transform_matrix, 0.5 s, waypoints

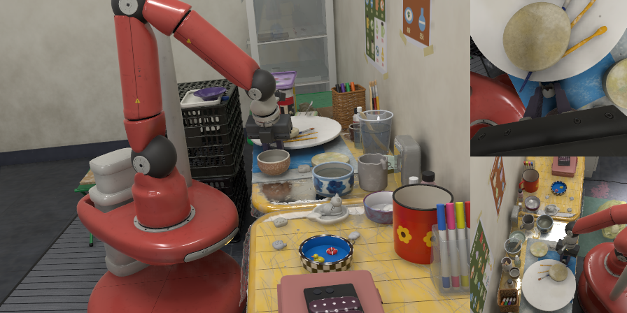R 231 280 524, -17 28 -94, 86 50 0, 23. Camera 1093 -564 1010, -72 59 -37, 66 74 -12
matrix: -0.475 0.864 -0.166 0.231 0.816 0.504 0.284 0.280 0.329 0.000 -0.944 0.524; gripper: 0.023

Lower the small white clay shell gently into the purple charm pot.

matrix: -0.476 0.864 -0.166 0.235 0.816 0.504 0.284 0.273 0.329 0.000 -0.944 0.547; gripper: 0.022
